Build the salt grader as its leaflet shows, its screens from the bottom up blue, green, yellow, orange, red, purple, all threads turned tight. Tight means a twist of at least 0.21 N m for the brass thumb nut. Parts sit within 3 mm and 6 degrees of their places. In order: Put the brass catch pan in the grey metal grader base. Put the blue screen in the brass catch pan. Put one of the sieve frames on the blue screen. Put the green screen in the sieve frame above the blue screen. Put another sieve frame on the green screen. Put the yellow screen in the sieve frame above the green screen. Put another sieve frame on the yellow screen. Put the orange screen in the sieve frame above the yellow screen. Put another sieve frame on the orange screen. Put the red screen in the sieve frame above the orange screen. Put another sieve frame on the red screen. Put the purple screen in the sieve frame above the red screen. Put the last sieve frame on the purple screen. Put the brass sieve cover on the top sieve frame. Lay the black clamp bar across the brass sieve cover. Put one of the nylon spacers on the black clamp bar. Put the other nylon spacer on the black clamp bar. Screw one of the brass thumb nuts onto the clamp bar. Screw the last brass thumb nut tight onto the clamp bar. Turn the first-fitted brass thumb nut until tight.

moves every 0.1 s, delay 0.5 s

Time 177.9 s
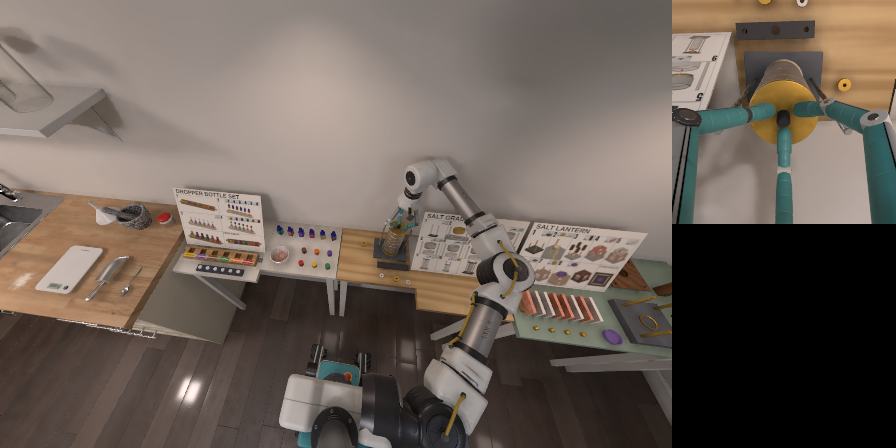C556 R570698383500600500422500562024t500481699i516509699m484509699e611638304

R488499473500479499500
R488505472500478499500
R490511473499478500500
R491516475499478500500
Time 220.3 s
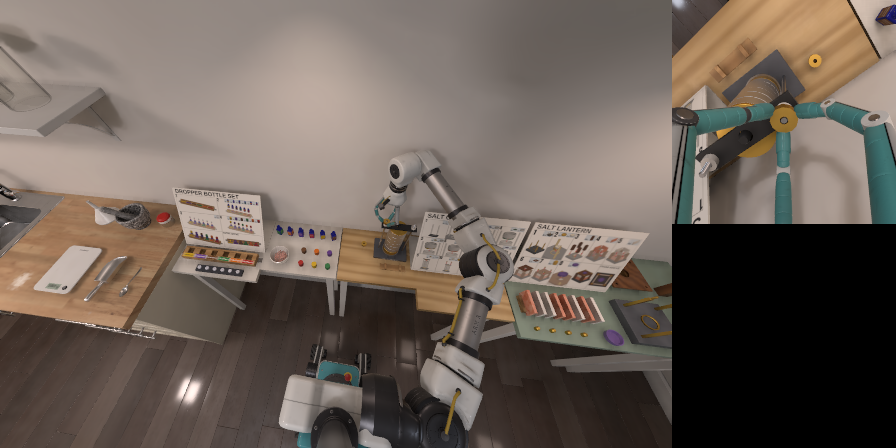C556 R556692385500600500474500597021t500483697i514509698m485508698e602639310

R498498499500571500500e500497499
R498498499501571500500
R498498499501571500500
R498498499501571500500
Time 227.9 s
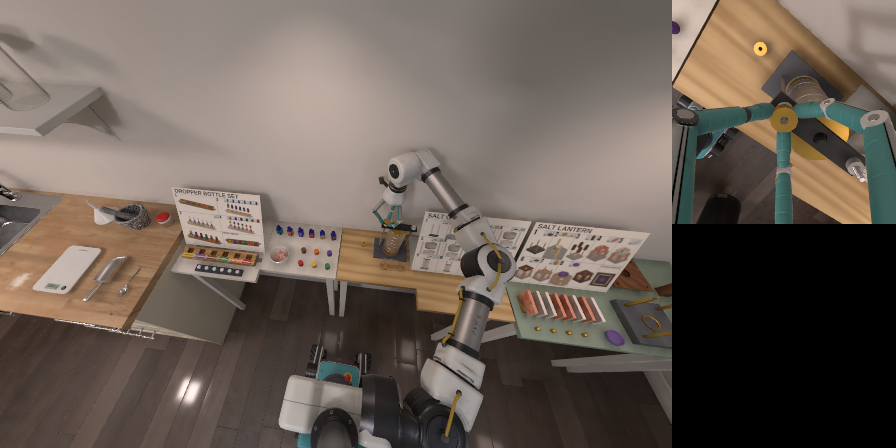C556 R556692384500600500595500469021t500483698i514509699m486508698e601637310

R499498499501571500500
R499498499500572500500i475486489m522490491
R499498499500572500500
R499498499500571500500
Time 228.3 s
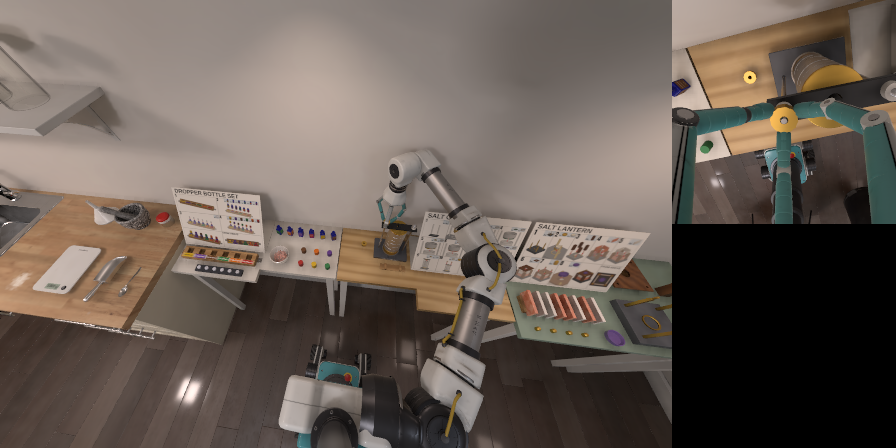C556 R556692384500600500545500411021t500483698i514509699m486508698e601636310

R499498499500571500500e500496499
R499498499500571500500
R499498498500571500500
R499499498501571500500
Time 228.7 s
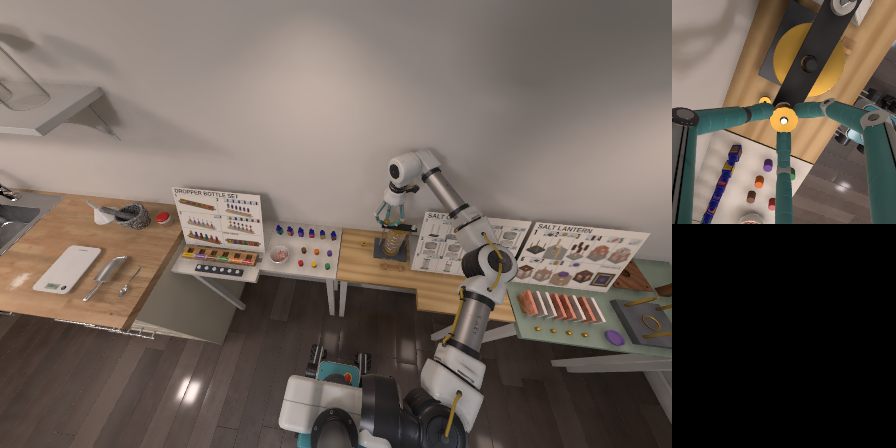C556 R556692384500600500448500415021t500483698i514509699m486508698e602636310

R499498498501571500500t500512496i479489492m518492493
R499498498500571500500t500505499i492496498m507497498
R499498499500568500500t500499500i501500500m499500500
R498498499500548500500i501500500m499500500
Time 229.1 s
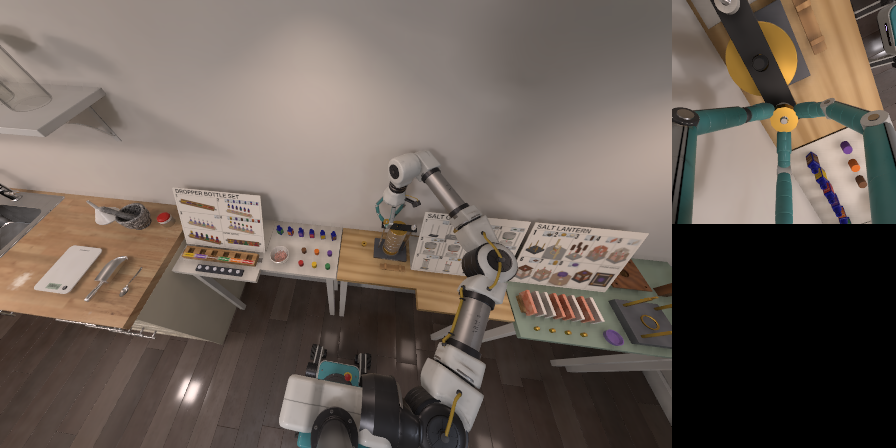C556 R556693385500600500403500477021t500483698i514509699m486508698e602636310

R498499499500525500500t500498500i501500500m499500500
Rt500498500i501501500m499501500
hold
hold
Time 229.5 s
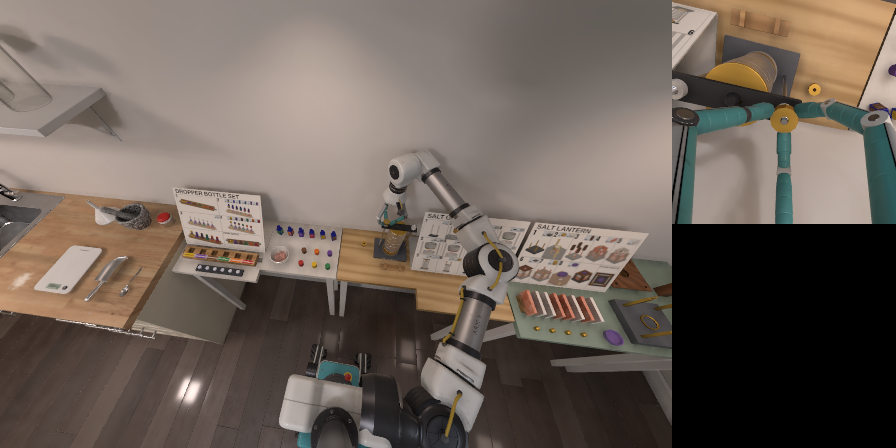C556 R556693385500600500427500568024t500481698i516510699m484509698e602635310

R499499498500475500500i502501500m498501500
R499498498500450500500t500499501i503501500m497501501
R499498498500433500500t500498501m497501501
R499498499500430500500i501501500m498501501
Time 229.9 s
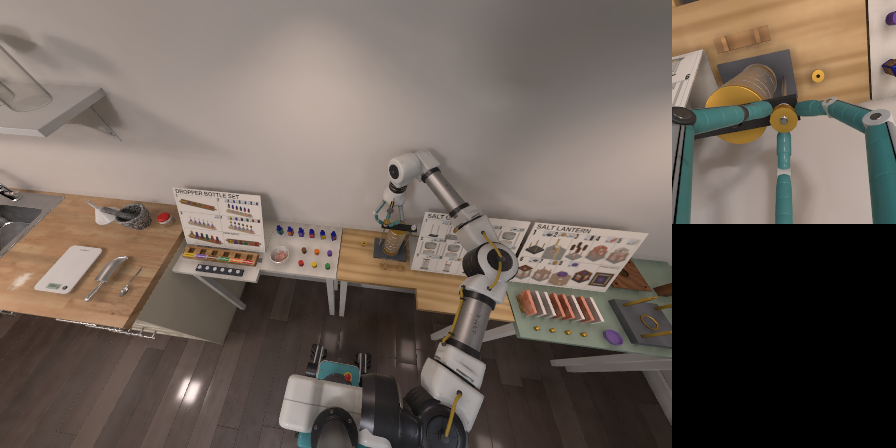C556 R556693385500600500436500577028t500479698i517510699m483510698e602635310

R498499499500429500500
R498499499500429499500t500499500
R498499498500429499500i501500500
R498499498500429500500
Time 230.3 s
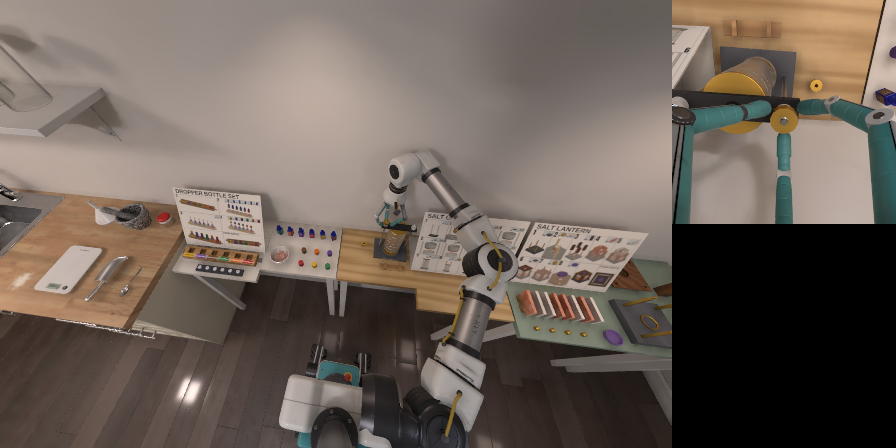C556 R556693385500600500404500527033t500477699i520511699m480511699e602636310

R499499499500429500500
R499499499500429500500
R499499499500429500500
R498498499500429500500e500501500
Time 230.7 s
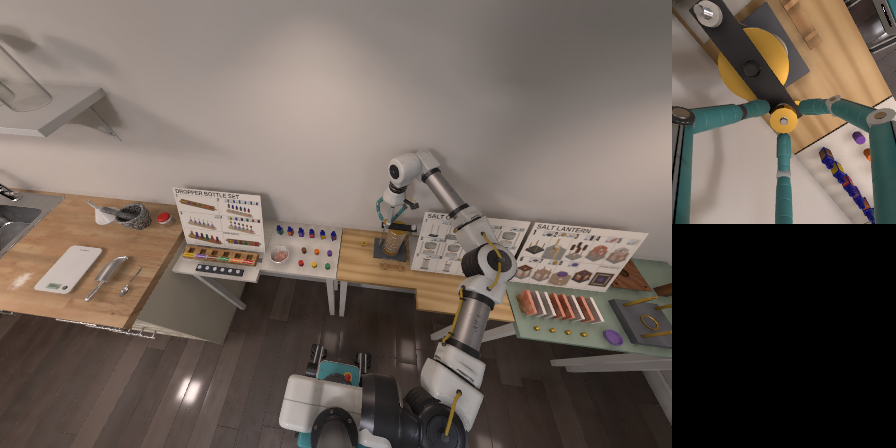C556 R556693385500600500413500451034t500476699i520512699m480511700e602637310

R499498499500429500500
R499498499501429500500
R499499499500429500500
R499499499500429500500
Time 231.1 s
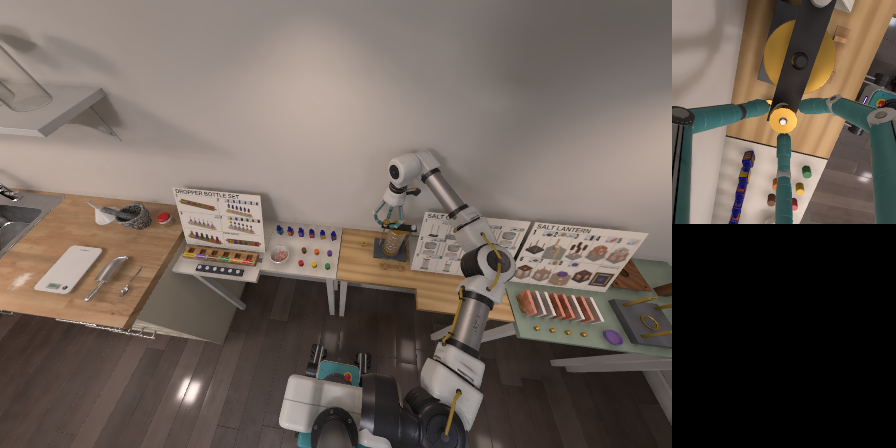C556 R556693385500600500496500400034t500476699i521512699m480511700e602638310

R498499499500429499500
R498499499500429499500
R499499499500429500500
R499499499500429500500
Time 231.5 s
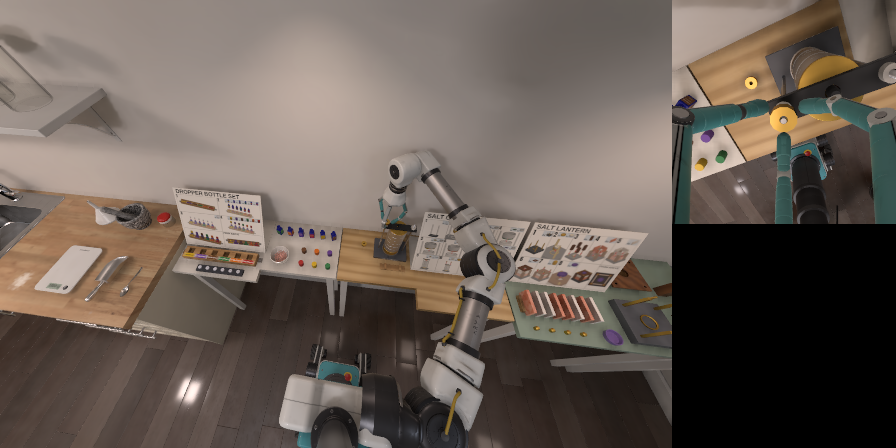C556 R556693385500600500576500435034t500476699i521512699m480511700e602638311

R499499499500429500500
R498499498500429500500
R498498498500429500500
R499499499500429500500t500502500i498499500m503499500
